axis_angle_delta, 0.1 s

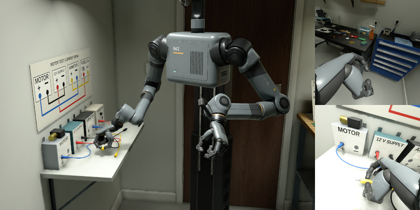R 397 -333 952, 34 18 -92, 33 -94 -6, 1, tips 17 33 107, 25 55 109, 6 45 63, -13 42 57. L 474 302 1118, 56 -33 -76, -36 -92 13, 12, tips 17 -27 107, 26 -66 109, 6 -43 75, -13 -40 67. Base. Camera 1417 866 1611, -74 -61 -27, -63 78 -1

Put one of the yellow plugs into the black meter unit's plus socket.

right position: -0.4 -0.4 0.6; rotation: 0.35 -0.05 -0.94 3.2; gripper: 0.0; thumb: 0.2 0.7 -0.3; index: 0.0 -0.7 -0.4; middle: 0.0 0.0 0.0; ring: 0.0 -0.1 0.0
left position: 0.0 0.0 0.0; gripper: 1.2; thumb: 0.0 0.0 0.0; index: 0.0 -0.1 -0.1; middle: 0.0 0.0 0.0; ring: 0.0 0.0 -0.1
